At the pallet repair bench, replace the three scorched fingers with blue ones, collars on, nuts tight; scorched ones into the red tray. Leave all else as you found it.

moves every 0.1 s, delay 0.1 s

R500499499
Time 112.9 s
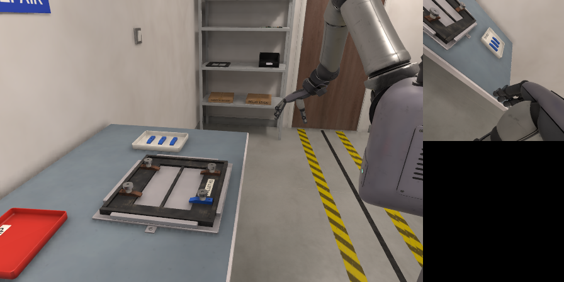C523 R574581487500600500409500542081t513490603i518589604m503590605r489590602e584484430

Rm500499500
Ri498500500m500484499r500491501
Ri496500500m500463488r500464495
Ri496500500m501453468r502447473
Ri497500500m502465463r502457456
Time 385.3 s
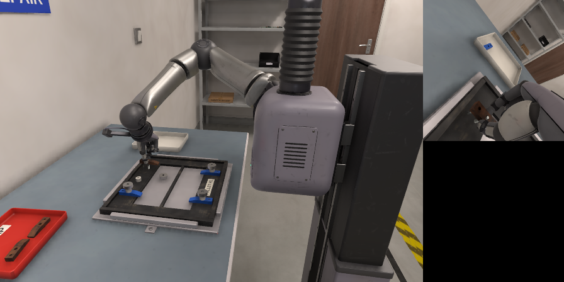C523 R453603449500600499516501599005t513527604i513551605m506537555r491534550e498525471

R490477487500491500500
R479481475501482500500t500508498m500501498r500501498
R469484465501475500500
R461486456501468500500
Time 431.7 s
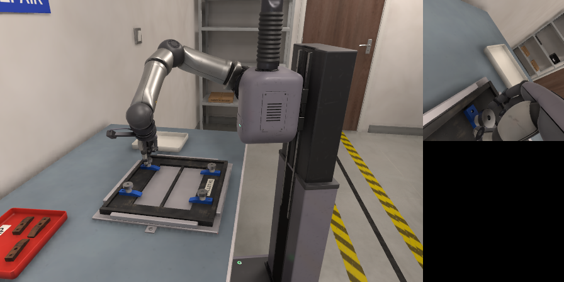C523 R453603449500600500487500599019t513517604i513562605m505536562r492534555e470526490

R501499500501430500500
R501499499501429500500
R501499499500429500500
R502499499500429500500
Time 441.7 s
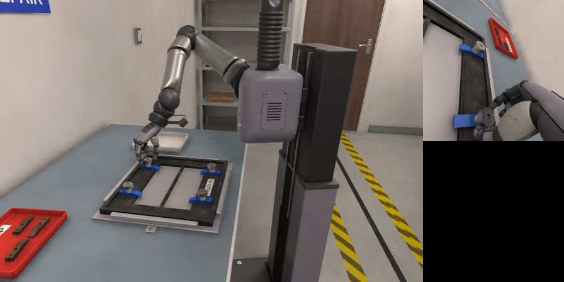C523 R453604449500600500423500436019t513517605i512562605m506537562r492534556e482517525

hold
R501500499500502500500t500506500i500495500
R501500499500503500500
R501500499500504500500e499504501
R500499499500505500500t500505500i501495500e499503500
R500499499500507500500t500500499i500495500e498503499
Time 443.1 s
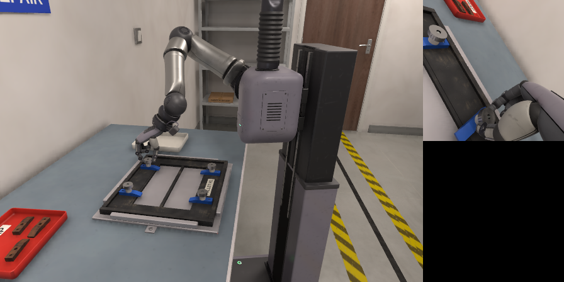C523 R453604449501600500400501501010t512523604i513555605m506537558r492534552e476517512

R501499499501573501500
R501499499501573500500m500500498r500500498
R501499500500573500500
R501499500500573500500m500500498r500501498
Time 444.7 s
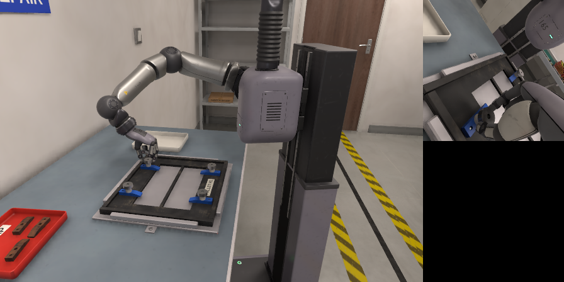C523 R453604449499600500600501492010t513524605i512555605m506538553r492536547e468533505

R501499499500574499500
R501499499500573500500
R501499499499570500500
R501499499499557500500
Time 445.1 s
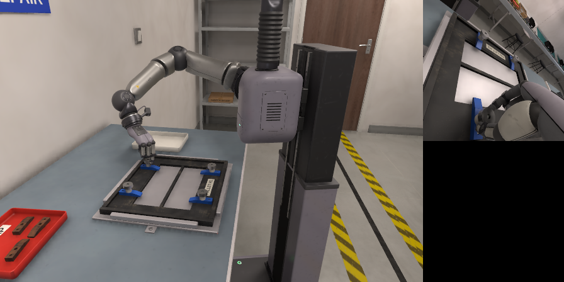C523 R453604449499600501563501422010t513524605i512555605m506538553r492536547e473533523

R500499499498540499500
R500499499499522499500
hold
R500499499500504500500
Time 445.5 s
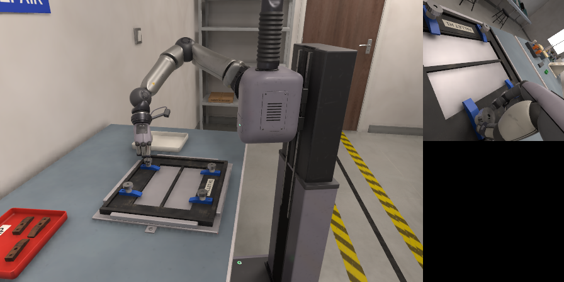C523 R453604449500600500516500401010t512524604i512555605m506538553r492536547e479527530

hold
hold
hold
R501499499500498500500t501509498i501492498
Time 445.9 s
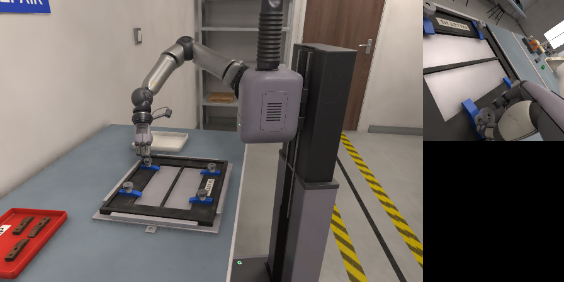C523 R453604449500600500512500401010t513524605i512555605m506538553r492536547e479526530

R501499499500495500500t499500500i500499500
R501499499500491500500t500498500i500501500
R500499499500487500500t500497500i500503500
R500500499500476501500t500497500i500504500
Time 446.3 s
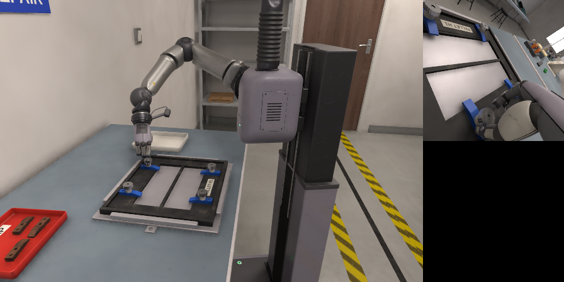C523 R453604449500600500518500402013t512522605i512557605m506538553r492536547e479527530

R500500499500464500500t500495500i500505500m500499502r500499502
R501500499500450500500i500503500m500499506r500499504
R501499499500438500500m500498506r500498505
R501499499500431500500t500499500m499500505r500499505
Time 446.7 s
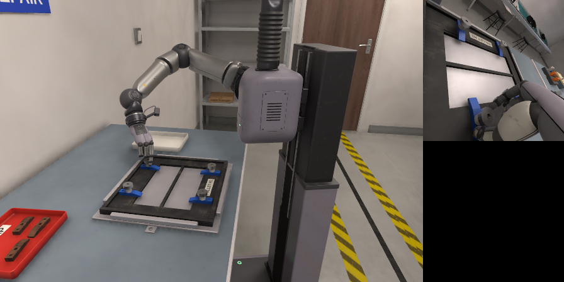C523 R453604449500600500555500417019t512517605i512562605m506537557r492534550e475533527

R501499498500427500500m499500504r500500504
R501499498500426500500
R501499499500426500500m500500502
R501499499500426499500
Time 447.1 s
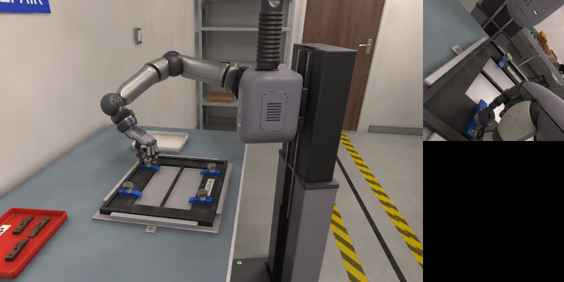C523 R453604449499600500598501481020t512516605i512562605m505536561r492534555e468538512

R501499500501426499500
R501499499501426500500
R502499499501426500500e504482466
R502498499501426500500e509469470
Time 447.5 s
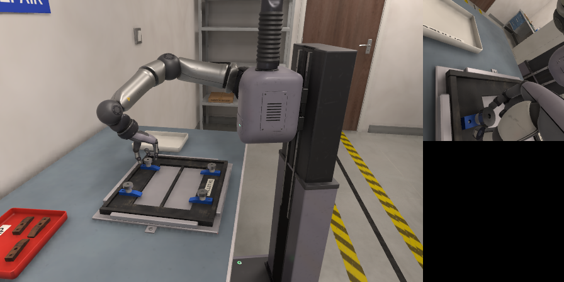C523 R453604449500600499581501558020t512516605i512562605m505536562r492534555e466538497

R501498500501426500500
R501499500501426500500
R501499500500426500500
R501499500500426500500
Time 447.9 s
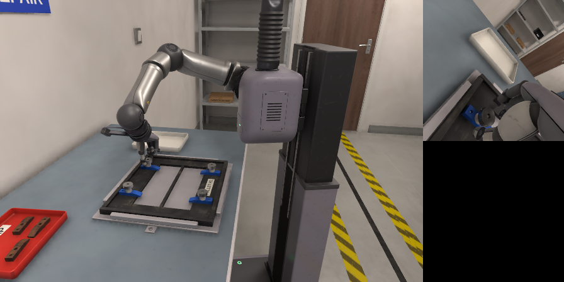C523 R453604449500600500514500599020t512516605i512562605m505536562r492534555e469530489

R501499500500426500500
R501499500501427500500
R501499500501426500500
R501499499501426500500
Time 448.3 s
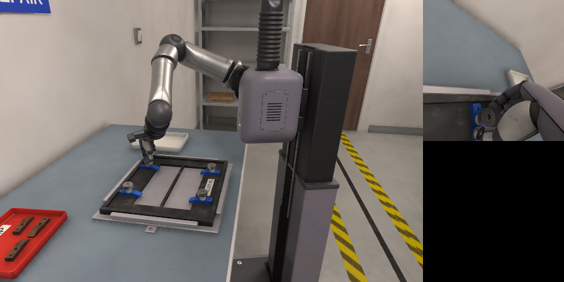C523 R453604449500600500438500578020t512516605i512562605m505536562r492534555e471523494

R501499499500426500500
R501499499500426500500
R502499500500426500500
R502499500500426501500
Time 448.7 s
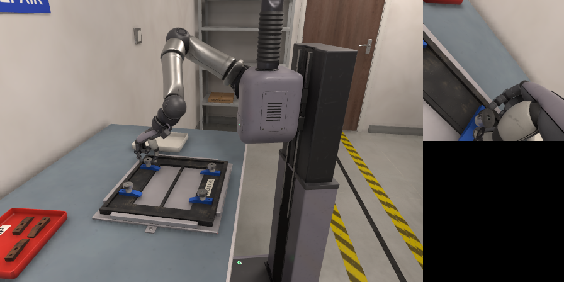C523 R453604449501600500400501509020t512516605i512562605m505536562r492534555e475518508

R502499499500429501500
R501499499499443501500
R501498499499460501500
R500499499499477501500
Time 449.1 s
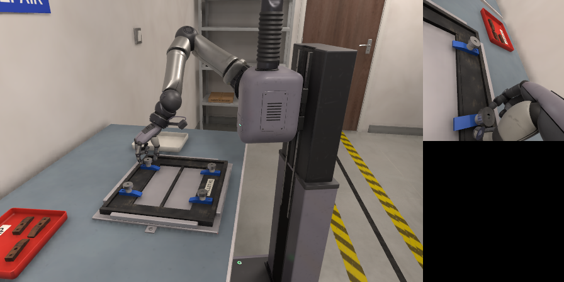C523 R453604449500600500420500440020t512516605i512562605m505536562r492534555e480517524

hold
R500499499500496500500
hold
hold
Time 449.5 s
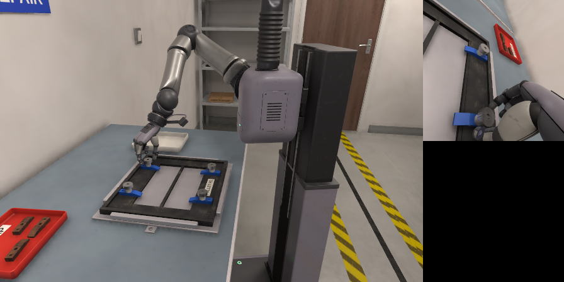C523 R453604449500600500429500429020t512516605i512562605m505536562r492534555e482516526

hold
R501500499500502500500t500506500i500494500
R501500499500503500500
R501500499500504500500t500506500i500494500
R500500499500505500500t500505500i500494500
